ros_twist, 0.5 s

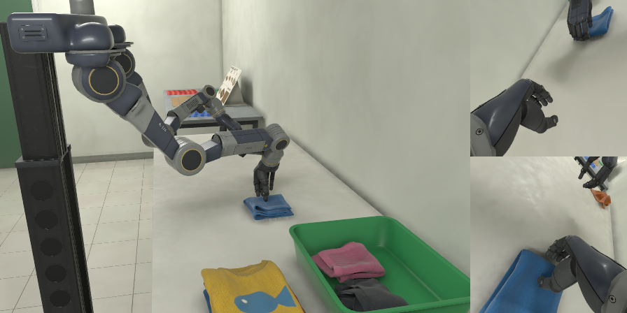R 538 38 830, 1 -15 -99, -6 99 -15, 48, tips 15 15 124, 21 78 125, 4 78 125, -13 79 122, -28 80 109. L 492 385 902, 0 0 -100, -81 58 0, 29, tips 15 -25 124, 21 -69 126, 4 -69 125, -13 -70 122, -28 -72 109. Base. Camera 217 -1182 1377, 18 94 -31, 98 -19 -1

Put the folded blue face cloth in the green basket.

right_twist: {linear: {x: 0.000, y: 0.000, z: -0.018}, angular: {x: 0.04, y: 0.00, z: 0.00}}
right_gripper: {position: 0.048}
right_thumb: {thumb_x: 0.000, thumb_y: 0.000, thumb_z: 0.000}
right_index: {index_x: 0.000, index_y: 0.000, index_z: 0.000}
right_middle: {middle_x: 0.000, middle_y: 0.000, middle_z: 0.000}
right_ring: {ring_x: 0.000, ring_y: 0.000, ring_z: 0.000}
right_little: {little_x: 0.000, little_y: 0.000, little_z: 0.000}
left_twist: {linear: {x: 0.000, y: 0.000, z: 0.000}, angular: {x: 0.00, y: 0.00, z: 0.00}}
left_gripper: {position: 0.030}
left_thumb: {thumb_x: 0.000, thumb_y: 0.000, thumb_z: 0.000}
left_index: {index_x: 0.000, index_y: 0.000, index_z: 0.000}
left_middle: {middle_x: 0.000, middle_y: 0.000, middle_z: 0.000}
left_ring: {ring_x: 0.000, ring_y: 0.000, ring_z: 0.000}
left_little: {little_x: 0.000, little_y: 0.000, little_z: 0.000}
cmd_vel: {linear: {x: 0.000, y: 0.000}, angular: {z: 0.000}}
